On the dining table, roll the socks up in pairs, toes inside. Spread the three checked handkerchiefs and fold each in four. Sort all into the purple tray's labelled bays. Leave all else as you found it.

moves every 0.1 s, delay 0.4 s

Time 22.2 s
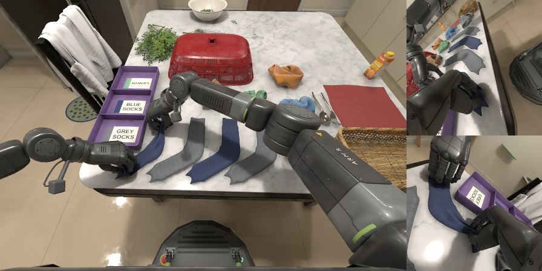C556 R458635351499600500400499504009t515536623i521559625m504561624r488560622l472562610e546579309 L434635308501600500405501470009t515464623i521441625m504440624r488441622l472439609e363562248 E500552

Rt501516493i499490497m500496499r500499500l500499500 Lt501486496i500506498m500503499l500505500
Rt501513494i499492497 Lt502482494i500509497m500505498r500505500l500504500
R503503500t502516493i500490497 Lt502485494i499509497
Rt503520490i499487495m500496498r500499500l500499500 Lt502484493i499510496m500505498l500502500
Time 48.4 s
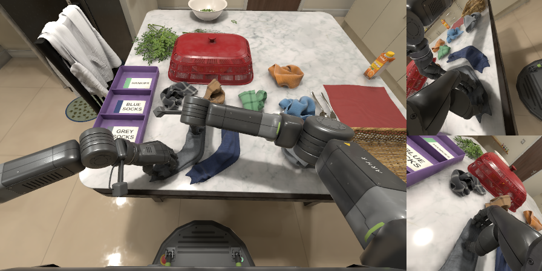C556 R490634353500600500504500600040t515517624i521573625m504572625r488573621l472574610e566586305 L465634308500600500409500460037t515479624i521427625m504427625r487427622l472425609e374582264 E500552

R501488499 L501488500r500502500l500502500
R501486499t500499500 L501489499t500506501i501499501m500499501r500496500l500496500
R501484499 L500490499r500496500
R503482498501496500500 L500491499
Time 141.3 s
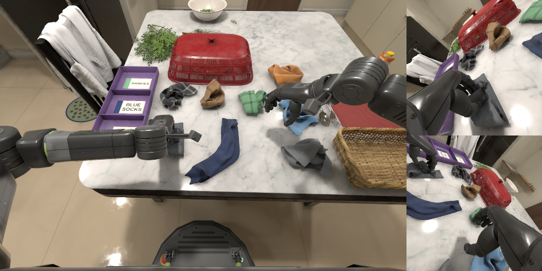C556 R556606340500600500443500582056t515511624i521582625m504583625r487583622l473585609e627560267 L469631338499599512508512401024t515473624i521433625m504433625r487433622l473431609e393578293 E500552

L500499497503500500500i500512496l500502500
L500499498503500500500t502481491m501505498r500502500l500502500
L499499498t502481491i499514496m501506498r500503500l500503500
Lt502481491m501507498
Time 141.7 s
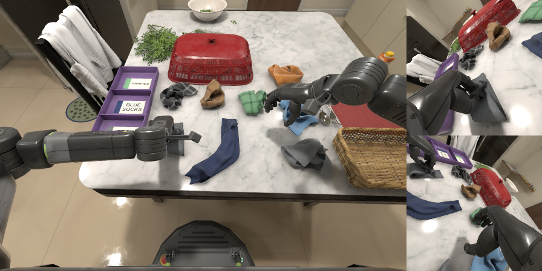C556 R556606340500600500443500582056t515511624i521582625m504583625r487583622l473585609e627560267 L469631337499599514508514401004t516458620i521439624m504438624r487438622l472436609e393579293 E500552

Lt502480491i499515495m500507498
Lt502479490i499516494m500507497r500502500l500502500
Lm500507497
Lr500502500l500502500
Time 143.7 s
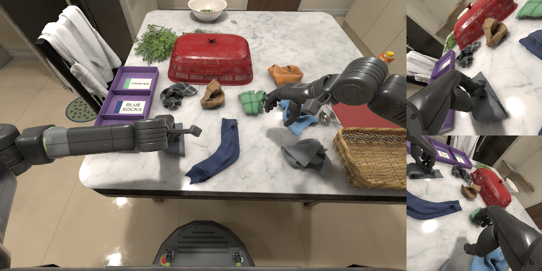C556 R556606340500600500443500582056t515511624i521582625m504583625r487583622l473585609e627560267 L470630336499600498507498400002t517458623i522440625m504442625r487446621l472444609e394577294 E500552

L501497498484501499500t500492497m500503499
L502498498484501500500i499507498
L502498497484501499500l500501500
L502498497484501499500t500492498
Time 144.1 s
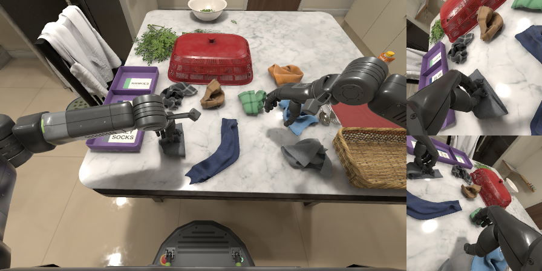C556 R556606340500600500443500582056t515511624i521582625m504583625r487583622l473585609e627560267 L470629335501598479506479402002t517459623i521441625m504442625r487447621l472445609e395574296 E500552

L502498497484501499500t500493498i500506498
L501498497484502500500i500505498r500501500
L501499497484502499500t499494498
L501500498484501499500t499495499i500504499
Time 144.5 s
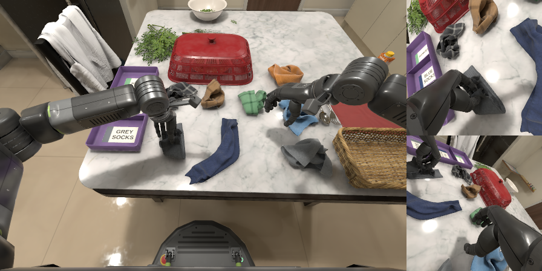C556 R556606340500600500443500582056t515511624i521582625m504583625r487583622l473585609e627560267 L471628333502589454504454411003t516460623i521442626m504443625r487447621l472446609e399572299 E500552

L502501498484501499500e514499508
L501501498485501500500t499495498
L500501498486501500500m500502500l500501500
L501501498486500500500t499497499i500503499r500501500
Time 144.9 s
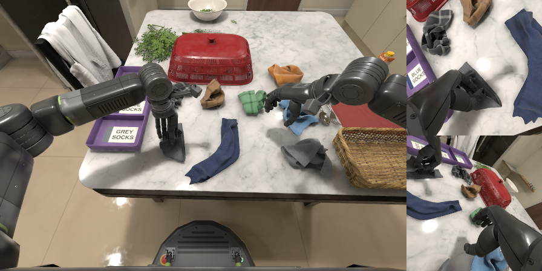C556 R556606340500600500443500582056t515511624i521582625m504583625r487583622l473585609e627560267 L472627332501578437502437422003t516460624i521442625m504443625r487448621l472446609e403573302 E500552

L501502499486500500500t499498499
L500502499487501500500m500501499
L499501499492501499500t499499500i500501500
hold
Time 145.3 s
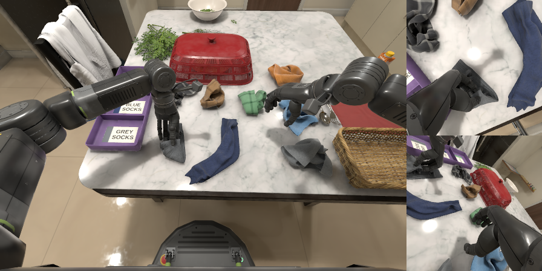C556 R556605340500600500443500582056t515511624i521582625m504583625r487583622l473585609e627560267 L472628330500560420501420440003t516461624i521442626m504443625r487448621l472447609e410573305 E500552

L499499499500500500500t499496499i499503499
Lm500501500
Lt499497499i500502499
hold
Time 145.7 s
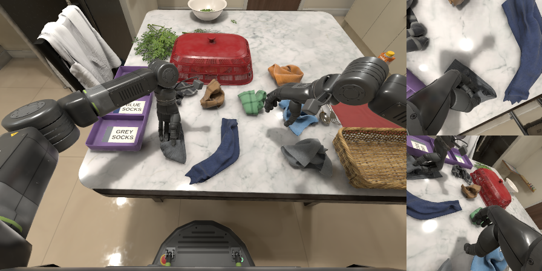C556 R555606340500600500443500582056t515511624i521582625m504583625r487583622l473585609e626560267 L473628330500550413500413450005t516463625i521442626m504444625r487449621l472447609e414574306 E500552

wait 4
Lt500498500
Li500501500
hold
hold
Li500502500
Lt499498499
Lr500501500l500501500
hold
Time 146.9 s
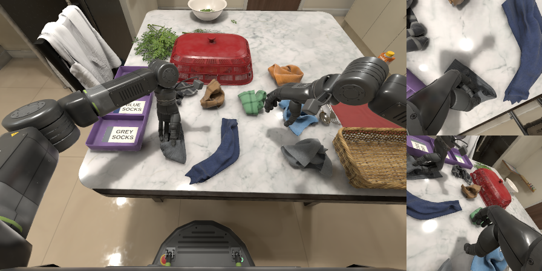C556 R556605340500600500443500582056t515511624i521582625m504583625r487583622l473585609e627560267 L473628330500550413500413450005t516463625i521442626m504443625r487449621l472447609e415574306 E500552

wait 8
Lt500491497i499505498m500503499
Lt501481493i499510496m500506498
Lt503471487i499516493m501508496
Lt504468484i499518493m501509496
hold
hold
L499499498501500500500i497518492
L498498496504501500500
L497498494506502500500
L497497491506502500500t503469484
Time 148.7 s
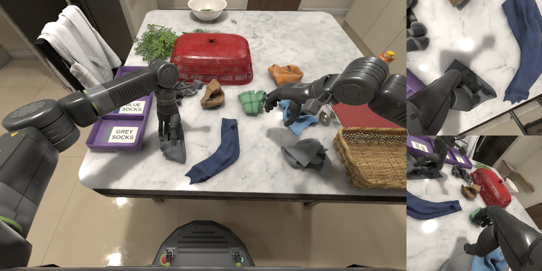C556 R556605340500600500443500582056t515511624i521582625m504583625r487583622l473585609e627560267 L473628330500550413500413450001t517460624i523443626m504445625r487450621l472448609e415574306 E500552

L496497488506502500500
L495497486506502500500
L494497485506502500500
L494497485506502500500
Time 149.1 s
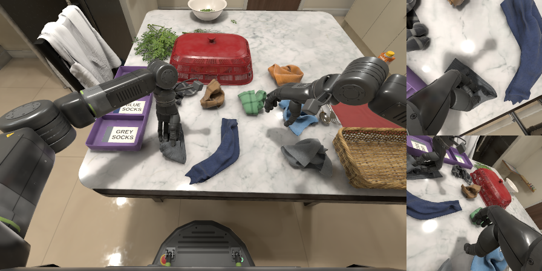C556 R556605340500600500443500582056t515511624i521582625m504583625r487583622l473585609e627560267 L472628329498555416499416445001t517460624i522443626m504445625r487450621l472448609e411574305 E500552

L495497486506502499500
L495498487506502499500
L495498487505502499500
L495498486505502500500
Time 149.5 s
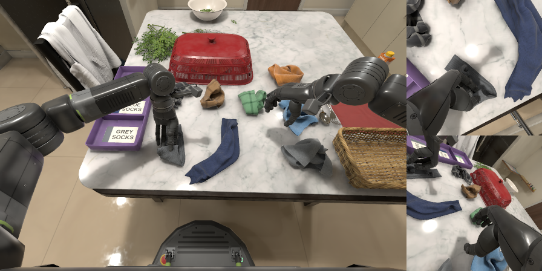C556 R556605340500600500443500582056t515511624i521582625m504583625r487583622l473585609e627560267 L470627323496562422498421438001t517459624i522443626m504445625r487450621l472448609e404574302 E500552

L494498486506501500500
L494499486506501499500
L493499485506502499500
L494499484506502499500e487496492
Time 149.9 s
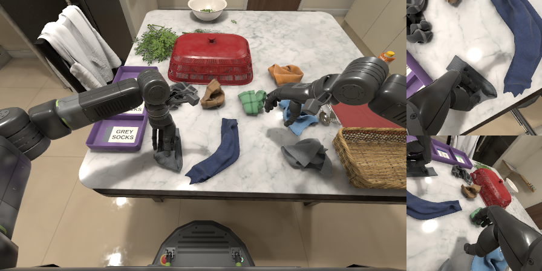C556 R556605340500600500443500582056t515511624i521582625m504583625r487583622l473585609e627560267 L468627319494568427495427432000t517459624i522442626m504445625r487450621l472448609e399574299 E500552

L495499487505502500500
hold
hold
hold
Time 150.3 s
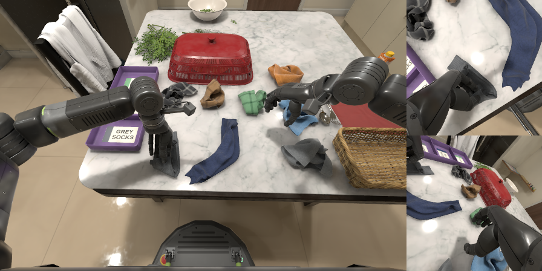C556 R556605340500600500443500582056t515511624i521582625m504583625r487583622l473585609e627560267 L466627314494574433493432427000t517459624i522442626m504445625r487450621l472448609e395573296 E500552

L501497503495499500500
L502496507491498500500
L502496510488497500500
L502498509489497500500
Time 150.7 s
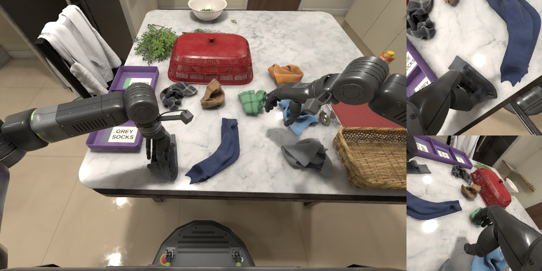C556 R556605340500600500443500582056t515511624i521582625m504583625r487583622l473585609e627560267 L465627311492577436492436424000t517459624i522442626m504445625r487450621l472448609e392572295 E500552

L502499508497498500500
L501499507505498500500
L501500505509498500500
L501501505510497500500
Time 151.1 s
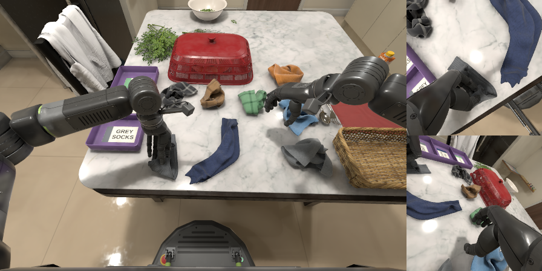C556 R556605340500600500443500582056t515511624i521582625m504583625r487583622l473585609e627560267 L466626314495568426495426433000t517459624i522442626m504445625r487450621l472448609e396573298 E500552

L500503505510497499500
L500503505511498499500
L500502503512498500500
L500501502512499500500
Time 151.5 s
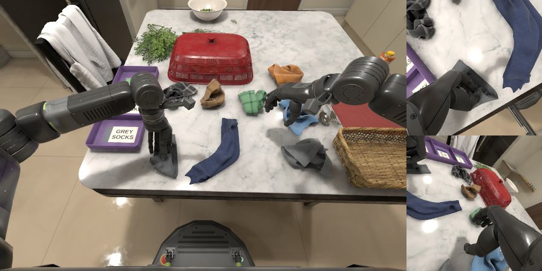C556 R556605340500600500443500582056t515511624i521582625m504583625r487583622l473585609e627560267 L467626316496571429496429430000t517459624i522442626m504445625r487450621l472448609e396572298 E500552

L500502502513499500500
L500502503513499500500
L500502502513500499500
L500502502514500499500
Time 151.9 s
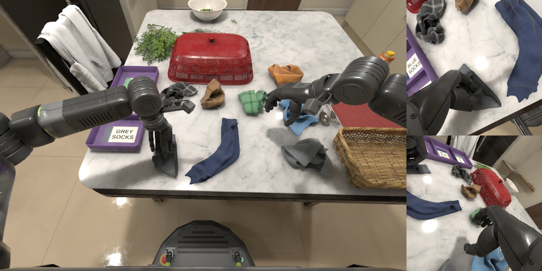C556 R556605340500600500443500582056t515511624i521582625m504583625r487583622l473585609e627560267 L467628319499582443499443418000t517459624i522442626m504445625r487450621l472448609e394573295 E500552

L500503501514499500500t502471485
L500502500513499500500
L500501499508500500500
hold
